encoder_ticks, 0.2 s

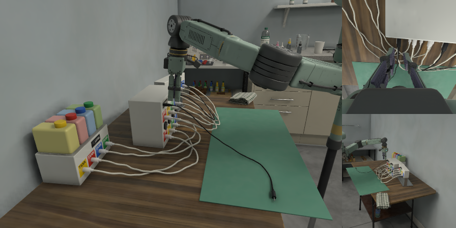R joints -25 102 76 86 -97 -99 -47, 766 -193 968, 10 -4 -99, -28 -96 1, 22. Torso joints 618. Base. Camera 857 640 1229, -8 -92 -37, -99 10 -4
1768,3205,2918,3029,948,916,1511,22,618,0,0,2048

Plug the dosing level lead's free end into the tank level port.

1752,3217,2912,3068,943,906,1391,22,618,0,0,2048
